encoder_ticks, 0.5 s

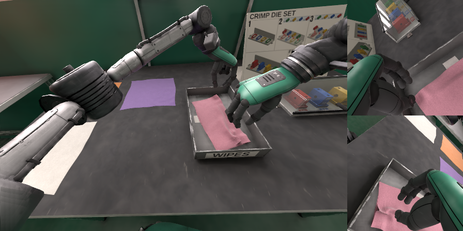R joints 86 51 -51 110 111 -88 -43, 462 -109 90, 1 1 -100, -21 98 1, 17, tips 15 31 125, 23 62 126, 6 63 126, -10 40 66, -21 40 59. L joints 107 9 -71 54 98 -74 -35, 651 -65 89, 0 0 -100, -20 98 0, 19, tips 15 -30 125, 24 -64 125, 6 -64 126, -10 -40 66, -22 -40 59. Torso joints 111. Base. Head 12 28. Camera 226 19 338, 67 18 -72, 20 -98 -7
3032,2624,1467,3300,3307,1048,1557,17,15,31,125,23,62,126,6,63,126,-10,40,66,-21,40,59,3261,2149,1243,2663,3166,1210,1647,19,15,-30,125,24,-64,125,6,-64,126,-10,-40,66,-22,-40,59,111,0,0,2048,2185,2366

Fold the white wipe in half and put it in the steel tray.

3033,2623,1466,3302,3305,1048,1560,17,15,31,125,23,62,126,6,63,125,-10,40,66,-21,40,60,3260,2153,1243,2669,3166,1210,1648,19,15,-29,124,24,-64,125,7,-64,125,-10,-40,65,-21,-40,58,111,-16,43,2048,2185,2366
